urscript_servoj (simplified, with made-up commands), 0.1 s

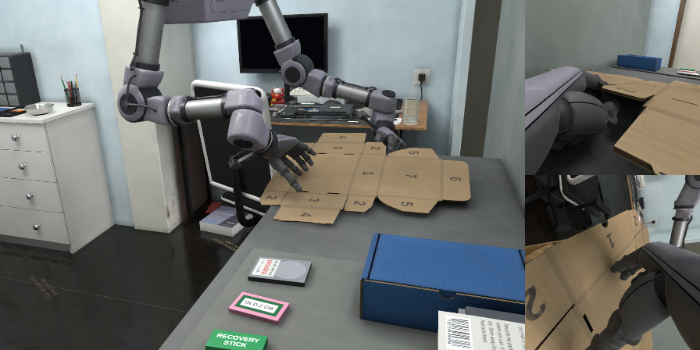R joints -20 8 117 57 -75 -120, 339 -156 880, 58 23 -78, -31 95 5, 96, tips 15 -12 123, 26 106 124, 5 106 125, -16 106 122, -40 102 103. L joints 14 9 62 85 -72 -54, 470 111 853, -18 -74 -64, -77 51 -38, 0, tips 33 -78 95, 26 -110 121, 5 -40 64, -11 -38 59, -27 -36 54. Torso joints 666. Base. Camera 774 -1171 1297, -44 83 -34, 89 46 -5
right: servoj([-0.3489, 0.1457, 2.0391, 1.0015, -1.3160, -2.1027])
right: rq_move(0)
right: set_thumb([0.015, -0.012, 0.123])
right: set_index([0.026, 0.106, 0.124])
right: set_middle([0.005, 0.106, 0.125])
right: set_ring([-0.016, 0.106, 0.122])
right: set_little([-0.040, 0.102, 0.103])
left: servoj([0.2500, 0.1538, 1.0908, 1.4857, -1.2516, -0.9467])
left: rq_move(255)
left: set_thumb([0.033, -0.078, 0.095])
left: set_index([0.026, -0.110, 0.121])
left: set_middle([0.005, -0.040, 0.064])
left: set_ring([-0.011, -0.038, 0.059])
left: set_little([-0.027, -0.036, 0.054])
set_torso([0.666])
set_base([0.000, 0.000, 0.0000])

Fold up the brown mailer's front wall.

right: servoj([-0.3219, 0.1487, 1.9619, 1.0409, -1.2891, -2.1588])
right: set_index([0.026, 0.106, 0.125])
left: servoj([0.2584, 0.1555, 1.0815, 1.4854, -1.2640, -0.9420])
